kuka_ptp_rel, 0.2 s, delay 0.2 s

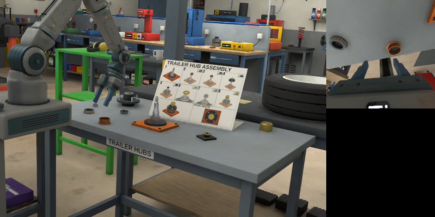R joints 2 36 -10 117 6 57 -5, 398 -58 905, -46 9 -88, -19 -98 0, 73. Torso joints 554. Base. Camera -862 -1286 1290, 80 56 -22, 59 -81 6

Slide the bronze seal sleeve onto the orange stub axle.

PTP_REL {A1 1.79, A2 1.06, A3 -0.59, A4 0.41, A5 0.43, A6 -1.52, A7 -0.96}
